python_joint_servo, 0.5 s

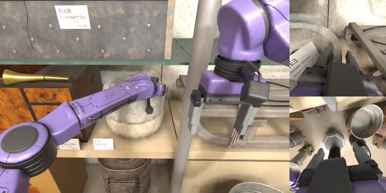R joints 143 40 78 97 81 137 -172, 396 -153 328, 0 0 -100, 0 -100 0, 94. L joints 106 5 79 53 -94 -42 51, 768 -59 226, 80 -38 -46, -41 -91 4, 57. Torso joints 532. Camera 141 0 553, 86 1 -50, 1 -100 0
right.servo_j([2.499, 0.700, 1.362, 1.692, 1.419, 2.400, -3.011])
right.gripper.move(0.094)
left.servo_j([1.847, 0.095, 1.377, 0.930, -1.648, -0.725, 0.898])
left.gripper.move(0.057)
torso.move(0.532)

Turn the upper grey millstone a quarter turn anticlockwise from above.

right.servo_j([2.499, 0.700, 1.362, 1.693, 1.419, 2.400, -3.010])
left.servo_j([1.728, 0.340, 1.598, 1.115, -1.237, -0.706, 0.209])
